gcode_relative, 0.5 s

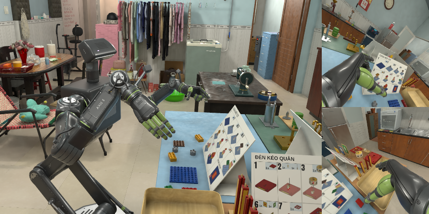R 528 -294 353, 50 41 -76, 64 -77 1, 96, tips 15 -12 123, 21 106 124, 4 106 125, -13 107 122, -28 104 102. L 479 338 267, 45 -85 -26, -89 -44 -9, 72, tips 15 12 123, 15 -105 124, 7 -44 74, -10 -40 67, -21 -39 59. Base. Camera 850 -1145 739, -35 88 -33, 92 38 3

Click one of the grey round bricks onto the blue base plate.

T2 G91 G1 X1.1 Y-27.9 Z-37.8 A6.9 B3.3 C-6.1 S51.2
T2 M100 (thumb) 0.1 -11.6 1.9
T2 M100 (index) 0.1 18.8 1.2
